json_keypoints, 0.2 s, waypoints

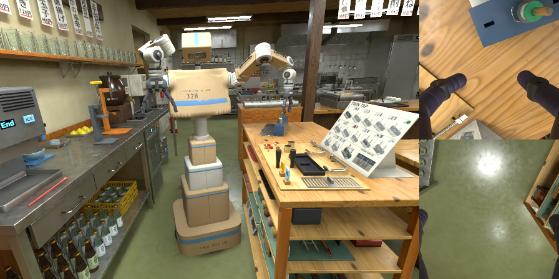R 489 -283 1140, 0 0 -100, 0 100 0, 126, tips 0 -74 146, 0 74 147. L 244 544 1030, -1 1 -100, -55 83 1, 54, tips 0 38 146, 0 -32 146. Base. Camera 1482 -296 1296, -93 23 -30, 25 97 -4
{"right": {"points": [489.2, -282.7, 1259.6, 489.0, -356.0, 1139.7, 488.9, -209.9, 1139.5], "thumb": [0.0, -74.4, 146.1], "index": [0.0, 73.7, 146.7]}, "left": {"points": [244.6, 542.5, 1150.1, 223.5, 574.6, 1030.6, 264.2, 513.1, 1029.6], "thumb": [0.0, 38.3, 145.7], "index": [0.0, -32.0, 146.2]}, "base": [0.0, 0.0, 0.000]}

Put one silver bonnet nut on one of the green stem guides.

{"right": {"points": [489.6, -283.0, 1259.5, 489.3, -356.1, 1139.5, 489.1, -210.0, 1139.4]}, "left": {"points": [288.8, 517.0, 1138.5, 271.7, 545.9, 1018.9, 304.2, 490.7, 1018.1], "thumb": [0.0, 32.3, 145.7], "index": [0.0, -25.0, 145.2]}, "base": [-0.1, 0.0, 0.000]}
